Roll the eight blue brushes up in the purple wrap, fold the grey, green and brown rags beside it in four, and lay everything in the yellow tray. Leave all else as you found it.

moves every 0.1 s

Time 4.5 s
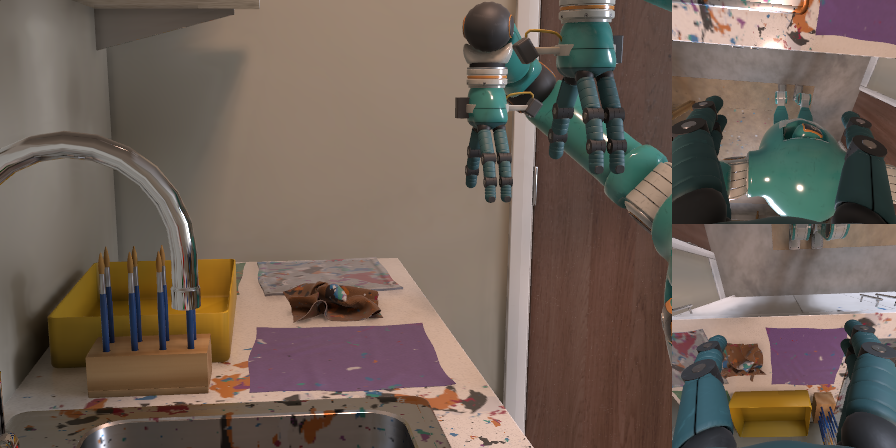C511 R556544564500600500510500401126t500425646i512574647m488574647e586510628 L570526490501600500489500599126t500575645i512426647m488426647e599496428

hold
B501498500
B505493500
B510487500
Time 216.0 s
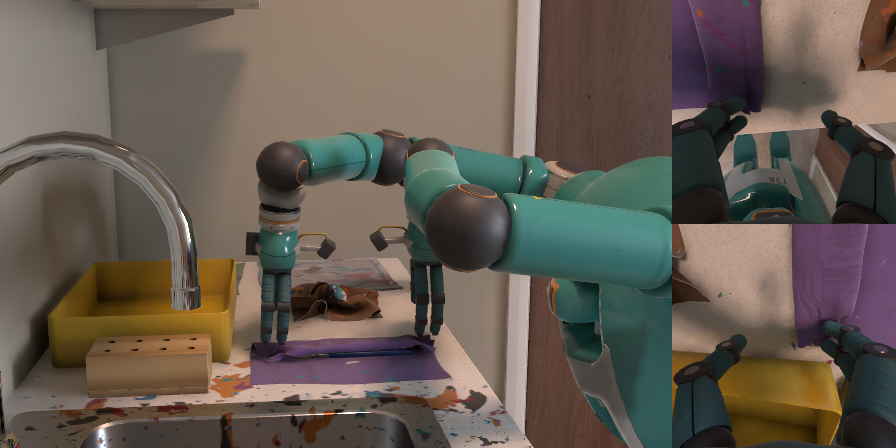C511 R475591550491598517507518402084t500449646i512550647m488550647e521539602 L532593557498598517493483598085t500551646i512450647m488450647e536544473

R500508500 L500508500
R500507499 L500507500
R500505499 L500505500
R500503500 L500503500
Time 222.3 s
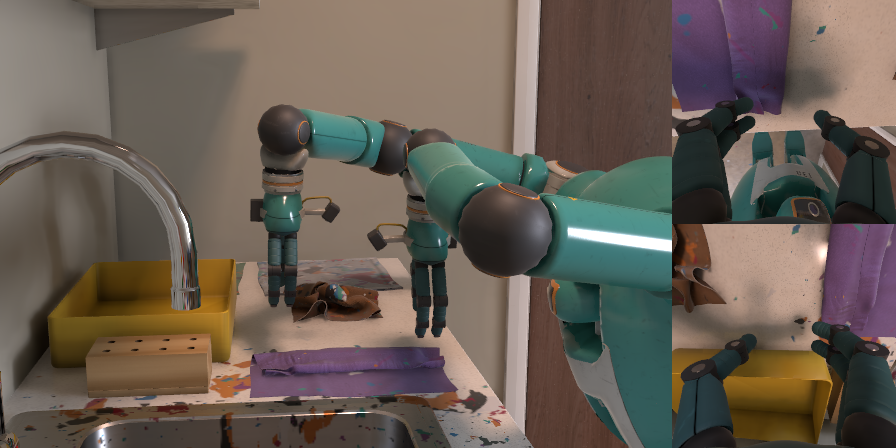C511 R478578553496600508509508401061t500460646i512538647m488539647e521535606 L531588538499599512492488599067t500543645i512459647m488459647e542542458

R502486537495499497500t500501500i500499500m500499500e501496540 L493497497497500500500
R503488538496499497500e503497539 L493499497
R503489537496499498500t500499500i500501500e505497538 L492499498498500500500
R503488536497499498500 L491498497498499500500
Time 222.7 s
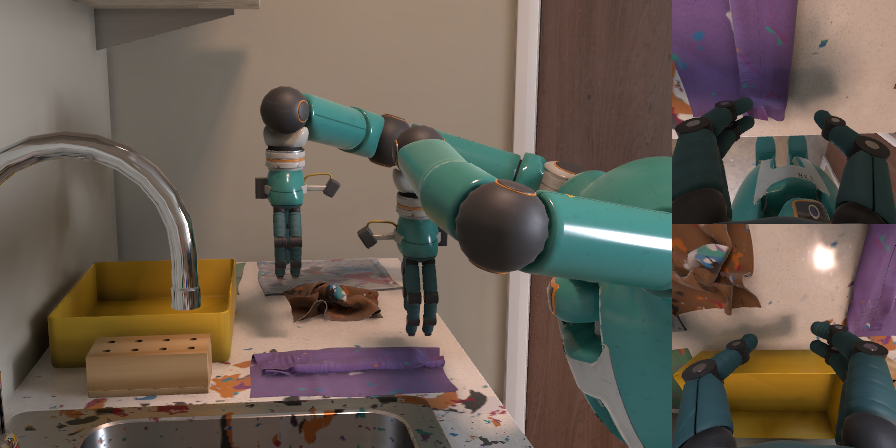C511 R479573569499600501511501401059t500461646i512537647m488538647e522533624 L527587536499600509492491599068t500543645i512458647m488458647e542541459

R504489535498500498500 L490500498498500500500
R507492534 L488503498498500500500
R509491534 L487501498498500500500
R511492536 L487501498498500500500
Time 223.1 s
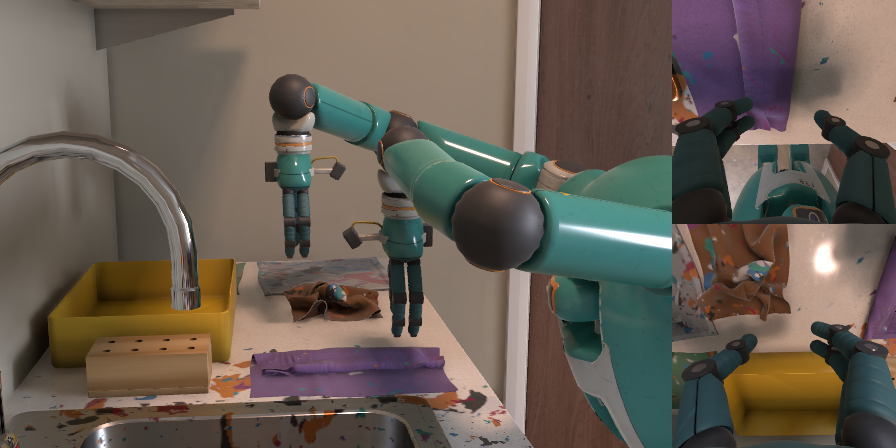C511 R483569584500600500511500401059t500461646i512537647m488538647e526532638 L522588535500600506492494599068t500543645i512458647m488458647e541541460

R513492537 L486501498498500500500
R515492538e519496534 L485502498498500500500
R515492538e520496532 L485502498
R515492538e521498531 L486502497499500500500
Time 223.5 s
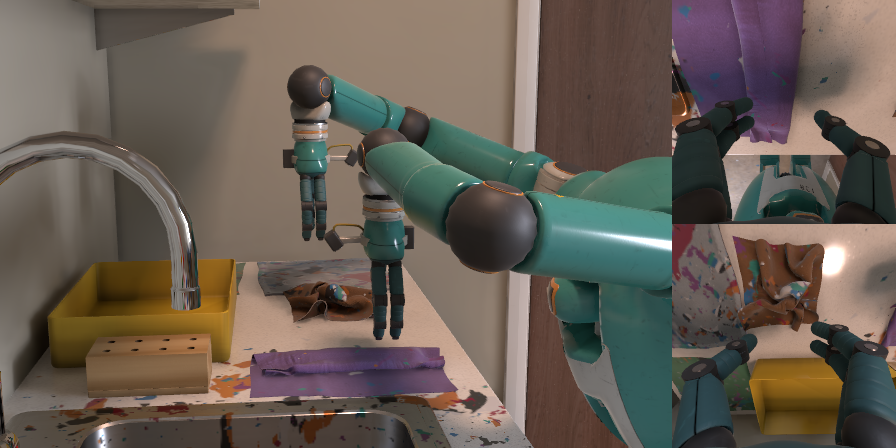C511 R489566601500600500511500401059t500461646i512537647m488538647e534531653 L515588534500600504492496600068t500543645i512458647m488458647e540542463

R515493537e521500529 L486501497498500500500
R515493535e522500527 L486502498498499500500
R515494533e522499524 L487502499
R513493530 L489501498499500501500
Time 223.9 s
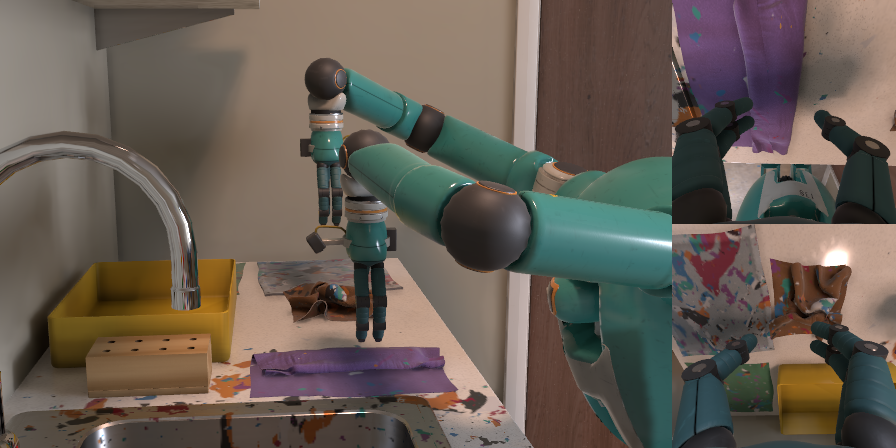C511 R496563617500600500511500401059t500461646i512537647m488538647e543531665 L510589533500600502491498600068t500543645i512458647m488458647e539542465

R512495527 L490502498
R510496523 L491502499499500500500
R507497518 L493501499
R504498510 L496500499
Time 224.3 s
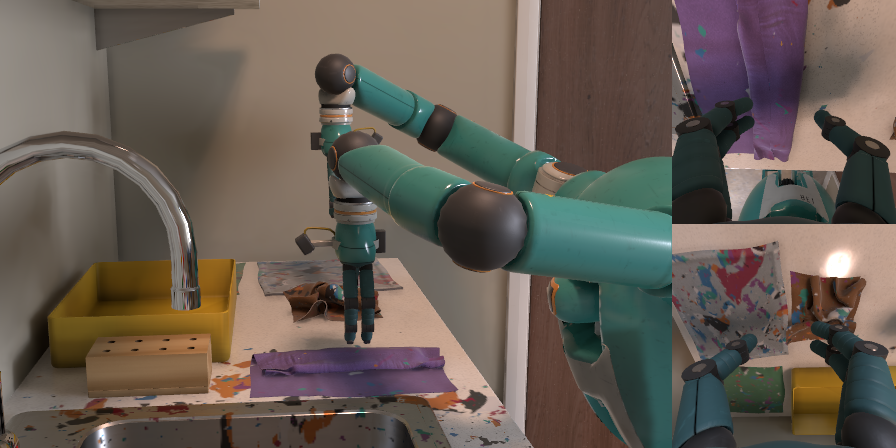C511 R500561626500600500511500401059t500461646i512537647m488538647e550531671 L506590533500600501491499600068t500543645i512458647m488458647e538542466

hold
R500500500
hold
R500500500499500500500 L500501500499500500500
L500504498498500500500
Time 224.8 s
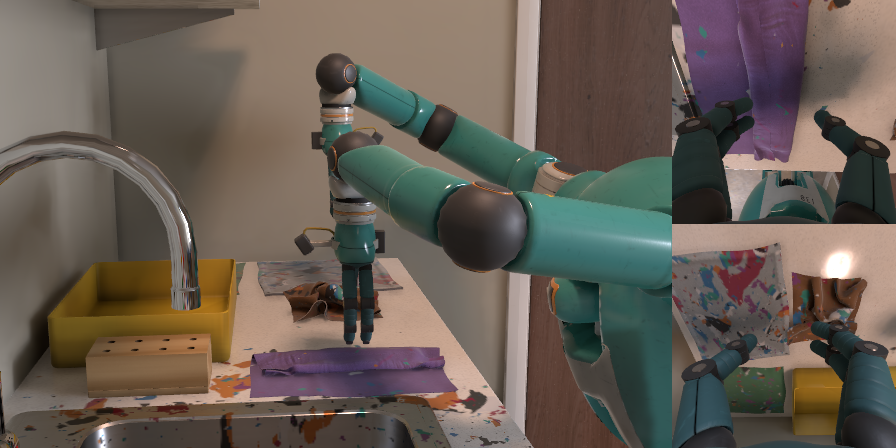C511 R500561626500600500511500401059t500461646i512537647m488538647e551531672 L506590533500600500491500600068t500543645i512458647m488458647e538542466

R500500500500500500500 L500508497498500500500
L501511496498500500500
L501512496497500500500
L500511497
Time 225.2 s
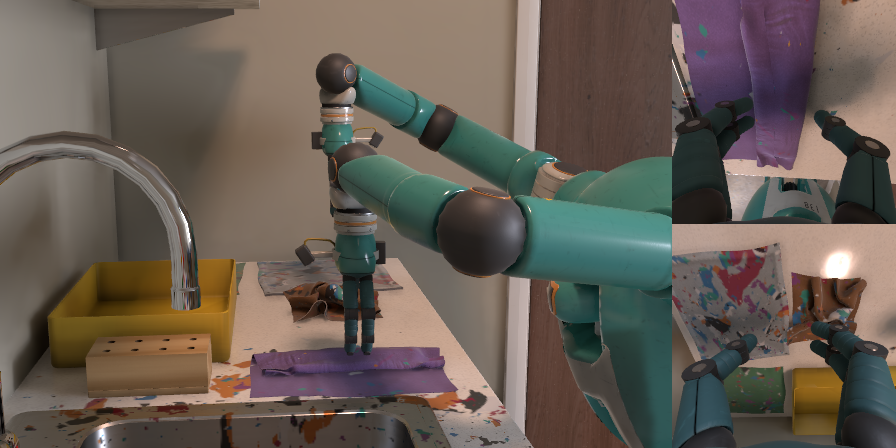C511 R500561626501600500511500401059t500461646i512537647m488538647e551531672 L506594531500600496491504600068t500543645i512458647m488458647e538544466

L500509499
L500508500
L500507500
L500506500
